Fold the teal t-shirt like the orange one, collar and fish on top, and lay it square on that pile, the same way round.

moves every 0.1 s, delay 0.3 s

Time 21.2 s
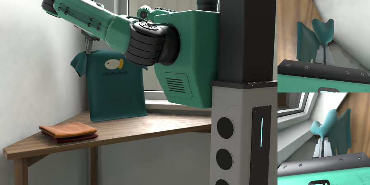C508 R493509717478592533547540421003e596480686 L435509679479592533446461575003e425463570

R502487500 L501488500
hold
L500499500
hold
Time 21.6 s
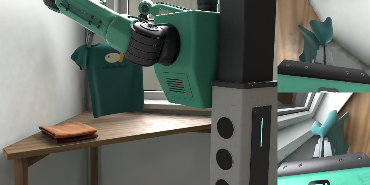C508 R494502718477591535550542424003e596477685 L436502680476590536450457575003e427459569

hold
L501499498
hold
hold
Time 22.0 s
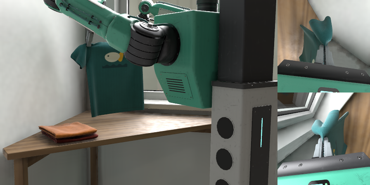C508 R494502718477591535550542424003e596477685 L436502680477590536450457576003e427460569

hold
hold
hold
hold
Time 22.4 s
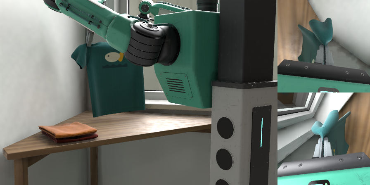C508 R494502718477591535550542424003e596477685 L436502680477590536450457575003e427460569

hold
hold
hold
hold
